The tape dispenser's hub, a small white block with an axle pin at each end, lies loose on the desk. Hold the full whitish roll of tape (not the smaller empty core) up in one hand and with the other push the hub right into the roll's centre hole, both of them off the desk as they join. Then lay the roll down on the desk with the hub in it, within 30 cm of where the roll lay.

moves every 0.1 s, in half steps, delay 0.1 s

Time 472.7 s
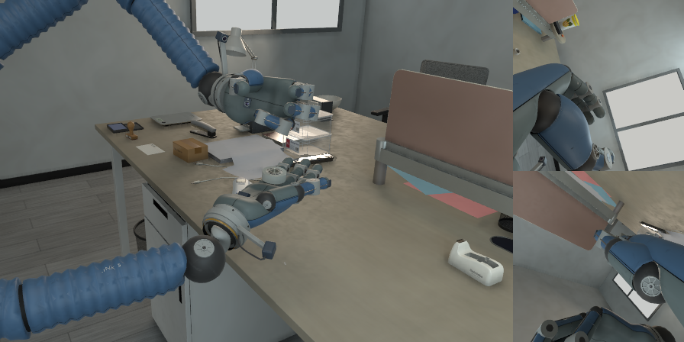C522 R519571474528414544543552574045t592665619i546729654m507744663r470731655e381610382 L506544448488484402402483514064t526470698i542380700m511380700r482435607e401491554

L486502497541514476500
L488506501541514476500
L490510502543514478500
L490512506543514478500
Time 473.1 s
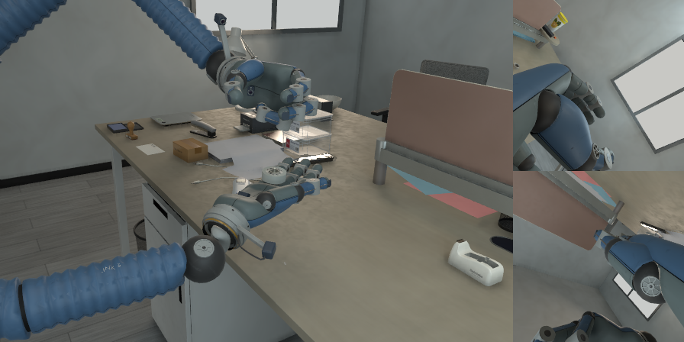C522 R519571474528414543543551574045t592665619i546729654m507744663r470731655e381610382 L503547448480510403402492520064t526470698i542380700m511380700r482435607e398484547

L492516508543512480500
L492522510543512480500e503484446
L497528514543512480500e507488446
L499532516545512480500e509490441
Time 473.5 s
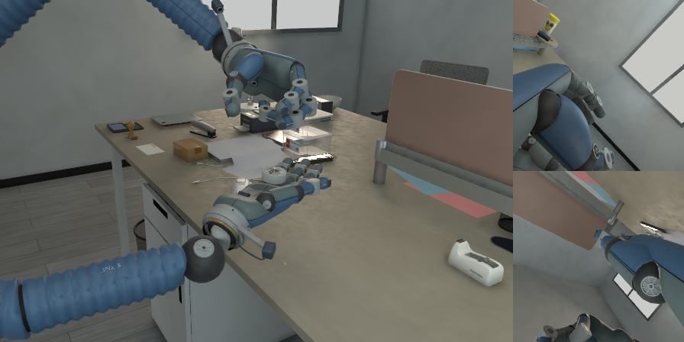C522 R519571474528414543543551574045t592665619i546729654m507744663r470731655e381610382 L502552450475536410403498526064t526470698i542380700m511380700r482435607e396477539

L501536520545512482500
L501536522545512482500
L501538524545510482500
L503536526545510482500
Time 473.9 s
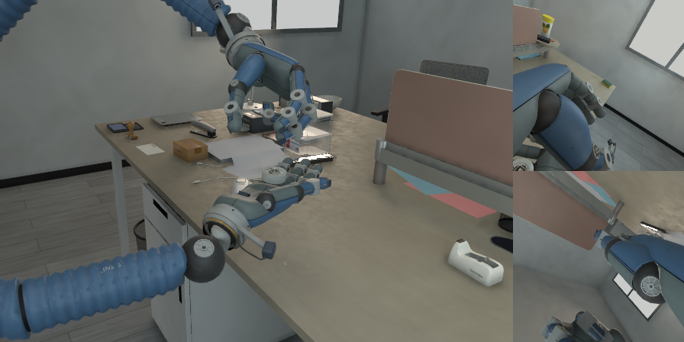C522 R519571474528414543543552574045t592665619i546729654m507744663r470731655e381610382 L503560454474560424405501532064t526470698i542380700m511380700r482435607e395473529

L505536530547508484500e507496432
L506534532547508484500
L508532534547508484500
L510530536547508484500
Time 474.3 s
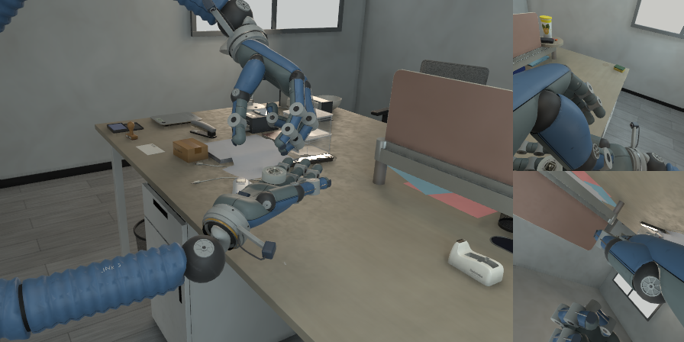C522 R519571474528414543543551574045t592665619i546729654m507744663r470731655e381610382 L504568461478580444407500537064t526470698i542380700m511380700r482435607e393470519

L512528535549508484500
L512526537549506484500
L512524537549504484500e502508418
L512522539547504484500
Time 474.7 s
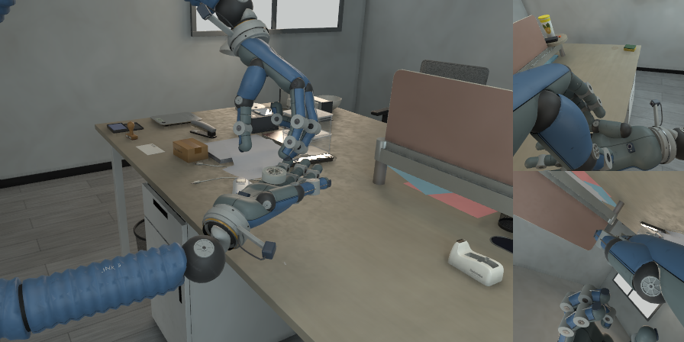C522 R519571474528414543543551574045t592665619i546729654m507744663r470731655e381610382 L507575469484594469409498541064t526470698i542380700m511380700r482435607e391468506

L514518541549504484500
L514518539547502484500
L512520533541502486500
L507524526534500490500
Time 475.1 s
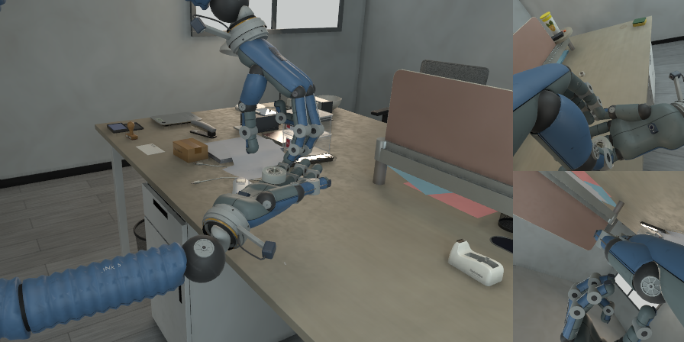C522 R519571474528414543543551574045t592665619i546729654m507744663r470731655e381610382 L511579477493600495409495541064t526470698i542380700m511380700r482435607e388467493

L505526516
L500526508510500498500e523524487
L498518502504500498500
hold
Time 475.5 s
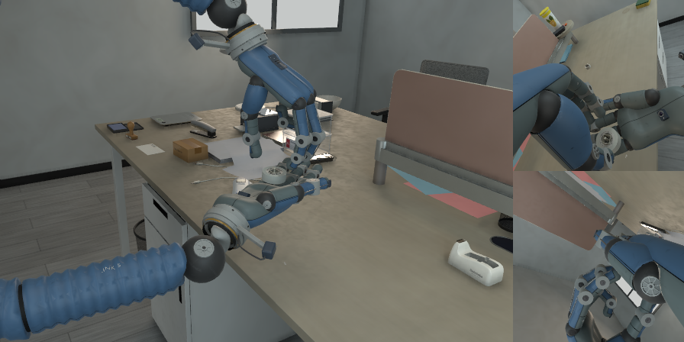C522 R519571474528414544543552574045t592665619i546729654m507744663r470731655e381610382 L512584481495600507409493541064t526470698i542380700m511380700r482435607e388469484

hold
hold
hold
hold
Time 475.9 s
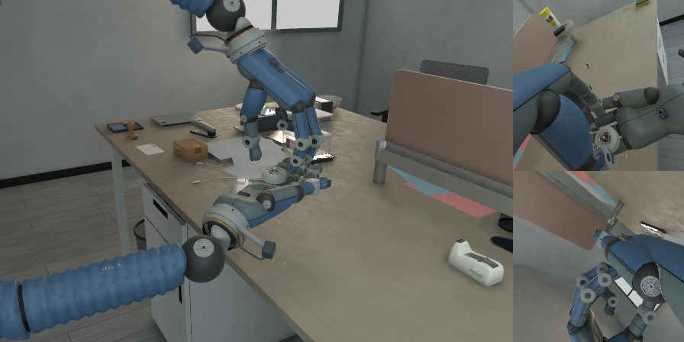C522 R519571474528414544543552574045t592665619i546729654m507744663r470731655e381610382 L512584481496600507409494541064t526470698i542380700m511380700r482435607e388469485

L498498498
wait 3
L496508498i500501500
L496522500
L496532502498502500500
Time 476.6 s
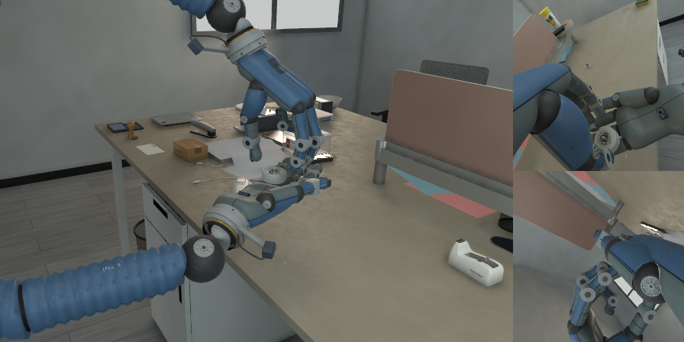C522 R519571474528414544543552574045t592665619i546729654m507744663r470731655e381610382 L512585481496600507409494541063t526470698i542381700m511380700r482435607e388469485

L496532504
L496522502
L496514500
L496506498
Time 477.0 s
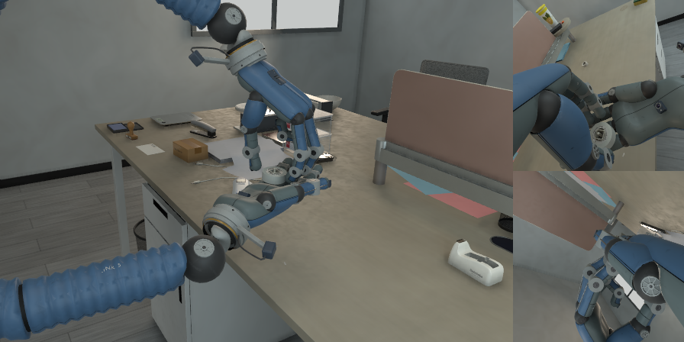C522 R519571475528414544543552574045t592665619i546729654m507744663r470731655e381610382 L512591481496600506409494541063t526470698i542381700m511380700r482435607e390470487

L496504500
hold
hold
L498496498
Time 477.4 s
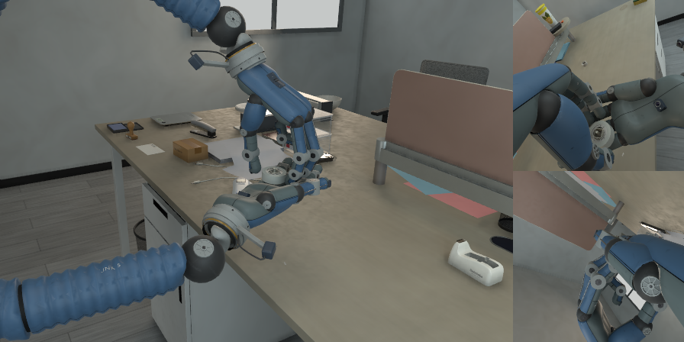C522 R519571474528414544543552574045t592665619i546729654m507744663r470731655e381610382 L512592481496600506409494541063t526470698i542381700m511380700r482435607e391471487

Lt500496500i500504500m500504500
Li500505500m500505500
Lt500496500i500505500m500505500
Lt500496500i500505500m500505500
Li500505500m500505500
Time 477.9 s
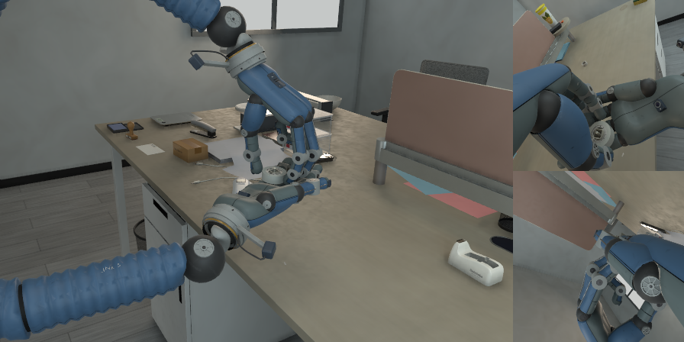C522 R519571474528414544543552574045t592665619i546729654m507744663r470731655e381610382 L512592481496600506409494541055t527466698i542386700m511385700r482435607e391471487

Lt500496500i500505500m500505500
Lt500501500i500505500m500505500
Li500501500m500506500
Lm500506500
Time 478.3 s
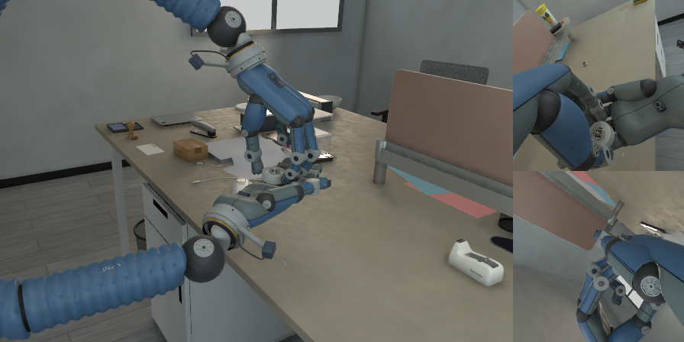C522 R519571474528414544543552574045t592665619i546729654m507744663r470731655e381610382 L512592481496600506409494541048t527465698i542391700m511389700r482435607e391471487

Lt500498500i500501500m500502499
Lt500494499i500503499m500503498r500500499
Rr499500500 Lt500489499i499505499m500505498r500500495
Lt500487498i499506499m500507498
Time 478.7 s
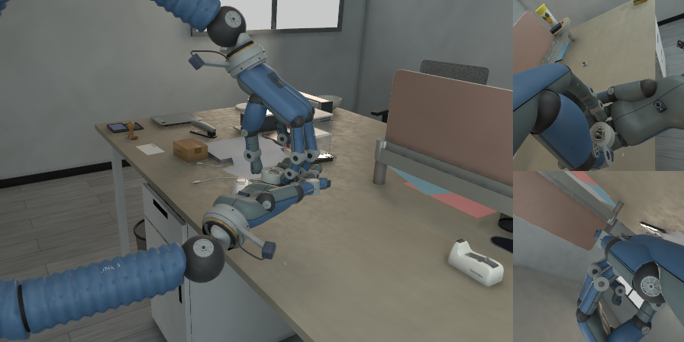C522 R519571474528414544543552574045t592665619i546729654m507744663r470731655e381610382 L512592481496600506409494541048t527466698i542393700m511391700r482435606e391471487

Lr500500495
Rr500500501 Lr500500495
Lt501488498i500506499
Rr501499501 Lr500499496
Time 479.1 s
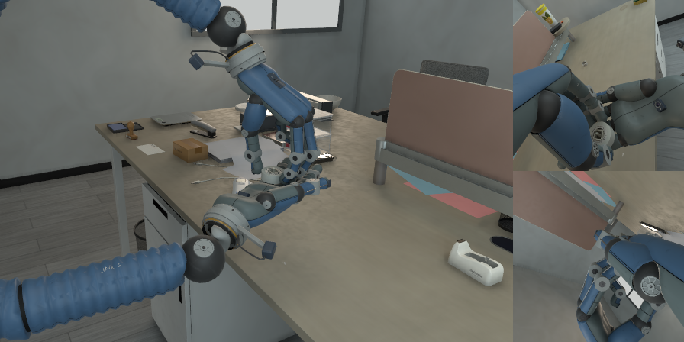C522 R519571474528414544543552574045t592665619i546729654m507744663r469732655e381610382 L512592481496600506409494541046t527465698i542394700m511391700r482435599e391471487

Rr501501498 Lr500499496
Rr501501499 Lt500487498m500508498r500499496
Rr500500501 L496494498r500499496
Rr500498502 L496486498
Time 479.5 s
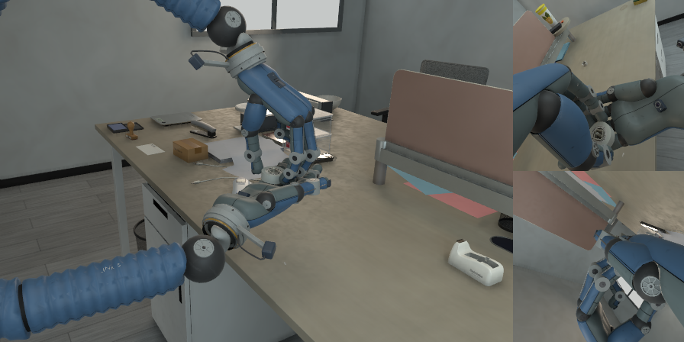C522 R519571474528414543543552574045t592665619i546729654m507744663r469733653e381610382 L512592481496600506409494541046t527465698i542394700m511391700r482434594e391471487

L498472500r500498498e510510500
Rr501493507 L500456502e508508500
R492496490r500502496 L513446517r500498498e514512507
R485498479 L528446543e529522521
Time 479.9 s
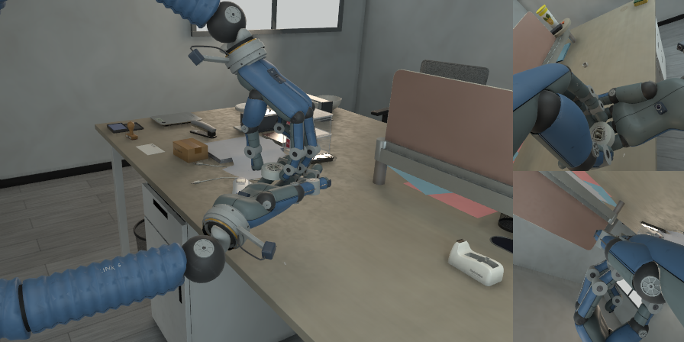C522 R519571474528414543543551574045t592665619i546729654m507744663r470725663e381610382 L512589481496600506409494541046t527465698i542394700m512391700r482432591e390470487

R476502463 L545460570498500500500e552536546
R467504448 L558484591494498502500e572550573
R459506434 L563508603488498503500
R450506422e472540423 L563528605484498503500
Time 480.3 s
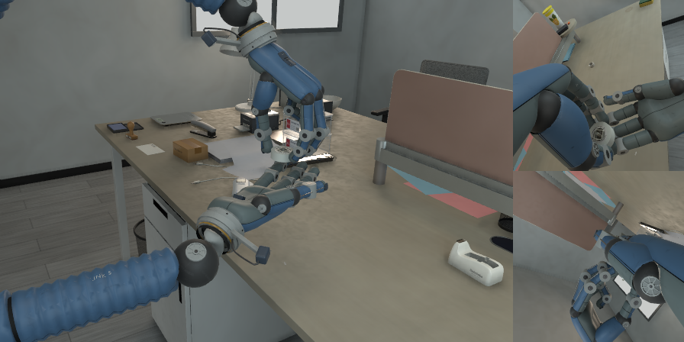C522 R516571470529415543543552574045t592665619i546729654m507744663r470726662e378615376 L519582491495600506409493542046t527465698i542394700m512391700r482431590e394472493

R448506416e470538421 L559546603482500503500
R446506413e468534423 L557560595480498503500
R448506414e467532434 L550576584480498503500
R450504418e467528442 L539594568480498501500
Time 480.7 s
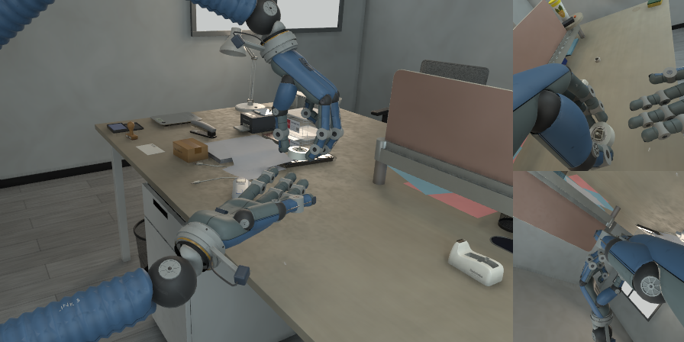C522 R509573457530415544543553573045t592665619i546729654m507744663r470726662e372623360 L529589507491600496409494542046t527465698i542394700m512391700r482431590e407484510

R456504428e472522455 L526608551482498501500
R463502440e478516469 L516618533482498501500
R474500457 L507622516482496501500
L500626508482496501500
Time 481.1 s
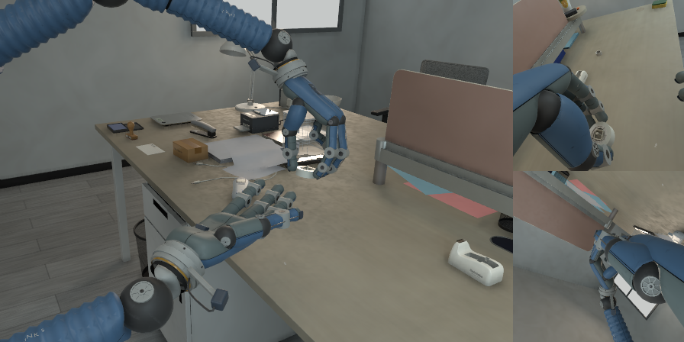C522 R502575445530415544543553573045t592665619i546729654m507744663r470726662e365628348 L535606517488598485409495542046t527465698i542394700m512391700r482431590e416500524

L498628502484496501500
R496494496 L496626500488498501500e536616536
L496618498492498498500
L496604496
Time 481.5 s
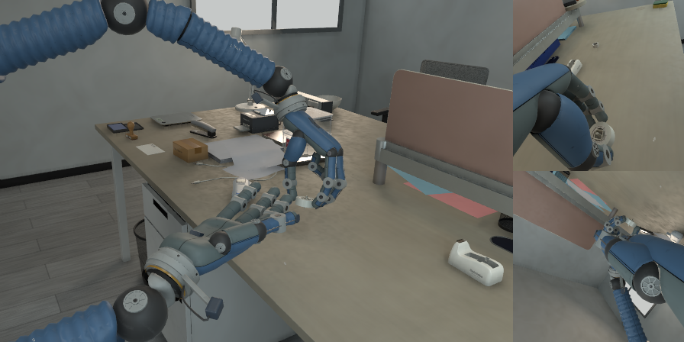C522 R500575442528415544543552574045t592665619i546729654m507744663r470726662e364629346 L536628518486596476409497542046t527465698i542394700m512391700r482431590e422516531

L496584496
L496564494
L496542494500500498500
hold
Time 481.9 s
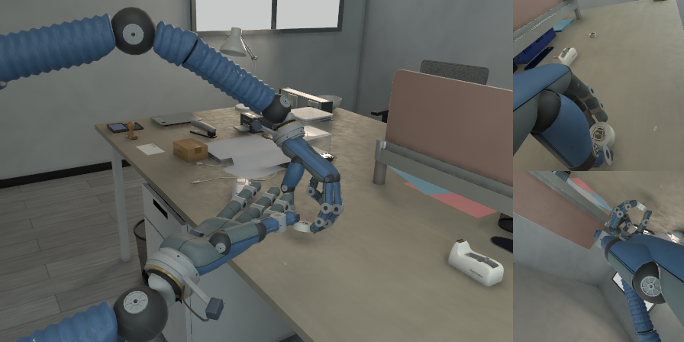C522 R500575442528414544543552574045t592665619i546729654m507744663r470726662e364629347 L536644518486596474409498541046t527465698i542394700m512391700r482431590e425526534

L496504498
hold
L496496498
hold
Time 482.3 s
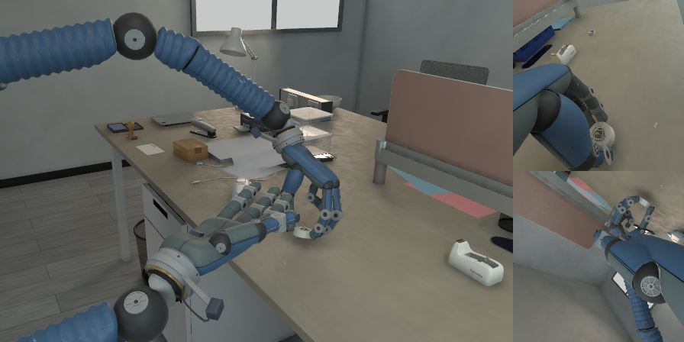C522 R500575442528414544543552574045t592665619i546729654m507744663r470726662e364629347 L536647518487596474409499541046t527465698i542394700m512391700r482431590e425528534

R498496498
L496502498
L496508498
L496510498
L496510498
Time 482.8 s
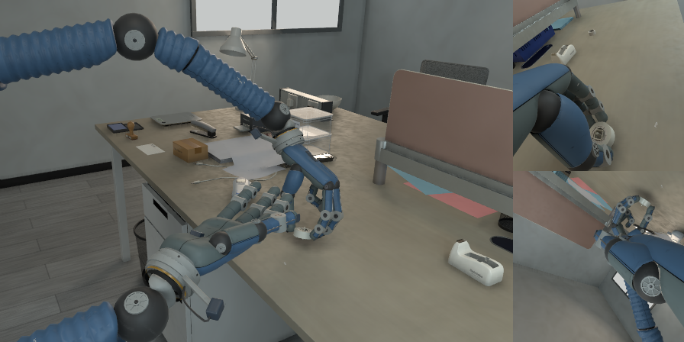C522 R500575442528414544543552574045t592665619i546729654m507744663r470726662e364629347 L536648518487596474409499541046t527465698i542394700m512391700r482431590e425529534

L496506498
L496502500
hold
Lr500500501
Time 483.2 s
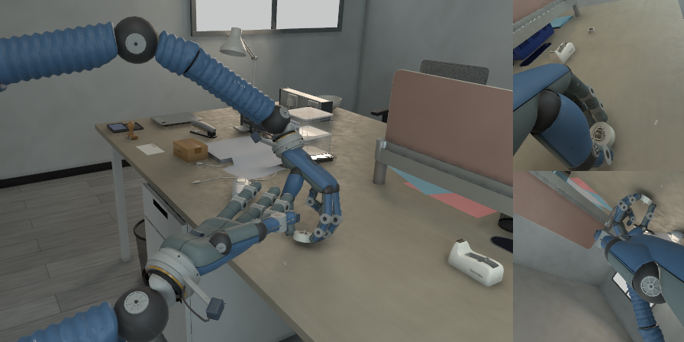C522 R500575442528414544543552574045t592665619i546729654m507744663r470726662e364629347 L536650517487596474409499541046t527465698i542394700m512391700r482431590e426531534

Lt500492498i499500499m499502498r500502504
L496496498t500502500i499490500m500492499r500504510
Lt500509500i499488500m500488499r500501511
L496496498t500511500i500486500m500487500r500501509
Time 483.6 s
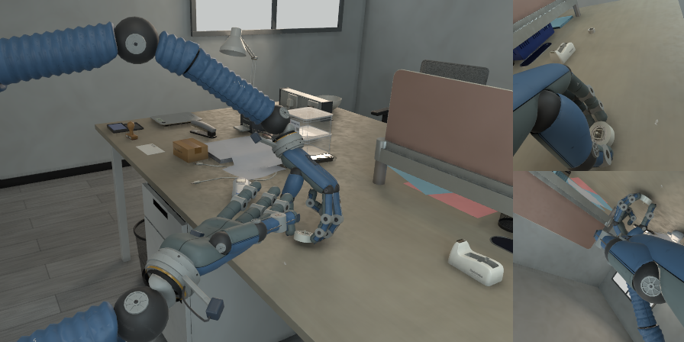C522 R500575442528414544543552574045t592665619i546729654m507744663r470726662e364629347 L536650518487596474409499541049t527464698i542391700m511389699r482434595e426531534

Lt500508500i500490500r500501508
Lt500503500i500495500
hold
hold
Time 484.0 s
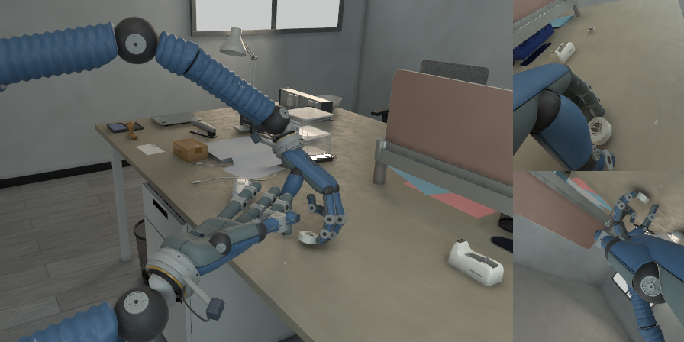C522 R500575442528414544543552574045t592665619i546729654m507744663r470726662e364629347 L536650518487596474409499541072t526475698i541376700m511376699r482435606e426531534

Lt500499500
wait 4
L496494500
hold
hold
L498492498
